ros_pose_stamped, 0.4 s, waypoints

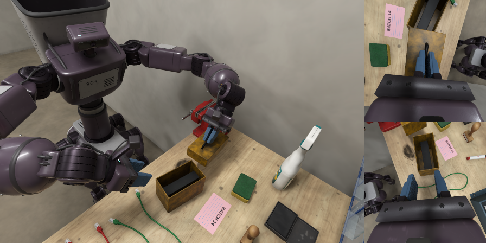R 773 -187 206, 25 72 -65, 96 -25 9, 40. L 809 84 178, 4 -58 -81, -100 -7 0, 7. Camera 1049 -362 683, -48 58 -66, 73 68 7
right_pose: {position: {x: 0.7728, y: -0.1867, z: 0.2062}, orientation: {x: -0.705, y: -0.570, z: -0.357, w: 0.222}}
right_gripper: {position: 0.0399}
left_pose: {position: {x: 0.8088, y: 0.0838, z: 0.1781}, orientation: {x: 0.696, y: -0.650, z: 0.222, w: 0.209}}
left_gripper: {position: 0.0066}

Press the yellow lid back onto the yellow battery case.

right_pose: {position: {x: 0.7731, y: -0.1868, z: 0.2056}, orientation: {x: -0.706, y: -0.570, z: -0.357, w: 0.223}}
left_pose: {position: {x: 0.7721, y: 0.0102, z: 0.1984}, orientation: {x: 0.593, y: -0.744, z: 0.190, w: 0.241}}
left_gripper: {position: 0.0000}
